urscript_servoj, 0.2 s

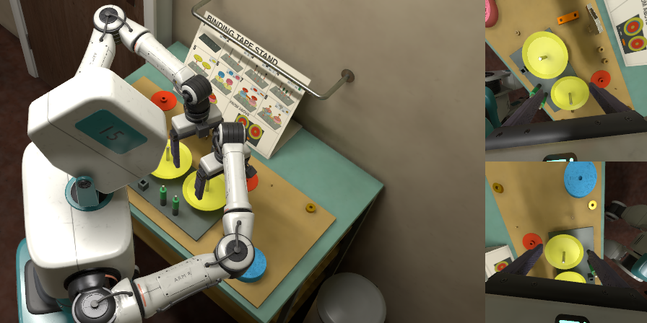R joints 89 -10 -79 72 -92 95 153, 407 143 167, -3 9 -100, -94 -33 0, 117. L joints 122 65 -116 125 -76 80 160, 369 252 167, 3 -9 -100, 97 24 1, 116. Torso joints 330. Base. Camera 104 -713 1574, 23 53 -82, 96 -24 11
servoj([1.5565, -0.1717, -1.3842, 1.2636, -1.6001, 1.6630, 2.6632]) # right
rq_move(22) # right
servoj([2.1218, 1.1364, -2.0185, 2.1832, -1.3288, 1.4021, 2.7940]) # left
rq_move(24) # left
set_torso([0.330])
set_base([0.000, 0.000, 0.0000])

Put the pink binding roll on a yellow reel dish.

servoj([1.5569, -0.1730, -1.3844, 1.2634, -1.6002, 1.6634, 2.6641]) # right
servoj([2.1223, 1.1392, -2.0185, 2.1845, -1.3294, 1.4023, 2.7933]) # left
set_base([0.001, 0.000, 0.0558])
